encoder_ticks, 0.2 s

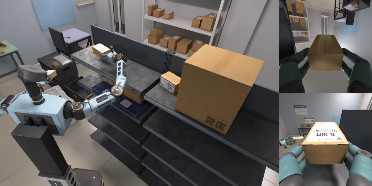R joints 98 57 -74 67 140 -53 36, 662 -261 432, 60 77 -20, 79 -61 5, 83, tips 19 -49 131, 19 50 131, -19 50 131, -19 -49 131. L joints 3 60 -18 112 -31 -29 -2, 609 352 164, 100 2 -3, -2 100 1, 72, tips 19 44 131, 19 -44 131, -19 -44 131, -19 44 131. Torso joints 924. Base. Camera -645 -714 1161, 75 9 -65, 13 -99 1
3158,2694,1208,2808,3642,1440,2460,83,19,-49,131,19,50,131,-19,50,131,-19,-49,131,2082,2730,1844,3324,1699,1715,2024,72,19,44,131,19,-44,131,-19,-44,131,-19,44,131,924,0,0,2048

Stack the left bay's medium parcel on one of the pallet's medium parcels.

3156,2705,1218,2823,3648,1427,2454,68,19,-33,131,19,26,131,-19,26,131,-19,-25,131,2085,2728,1842,3321,1700,1717,2023,57,19,35,130,19,-28,130,-19,-28,130,-19,28,130,924,0,0,2048
